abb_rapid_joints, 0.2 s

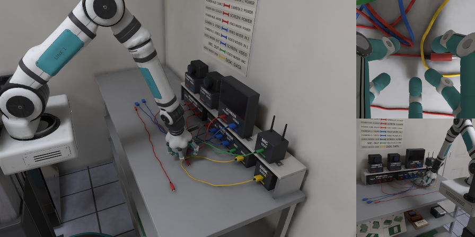R joints 8 41 118 60 14 83, 562 -13 45, 25 18 -95, -81 -50 -31, 40, tips 0 -44 147, 42 -14 147, 12 17 146, -12 16 147, -42 -14 147. Torso joints 790. Base. Camera 206 -791 755, 34 78 -53, 92 -40 0
MoveAbsJ [7.8,40.9,118.2,59.5,14.3,82.8], vmax, fine, tool0;
g_MoveTo 39.9;
Set_thumb [0.0,-43.7,146.7];
Set_index [41.6,-13.8,146.8];
Set_middle [11.9,16.5,146.4];
Set_ring [-11.8,15.9,146.6];
Set_little [-42.0,-13.6,146.8];
Set_torso [790.4];
Set_base [0.0,0.0,0.0];

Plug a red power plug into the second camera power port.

MoveAbsJ [7.6,42.7,117.7,66.2,12.3,85.2], vmax, fine, tool0;
g_MoveTo 40.2;
Set_thumb [0.0,-43.9,146.7];
Set_index [41.6,-13.9,146.8];
Set_middle [12.1,16.6,146.4];
Set_ring [-11.8,16.0,146.5];
Set_little [-41.5,-13.2,146.8];
Set_base [0.1,0.0,0.0];
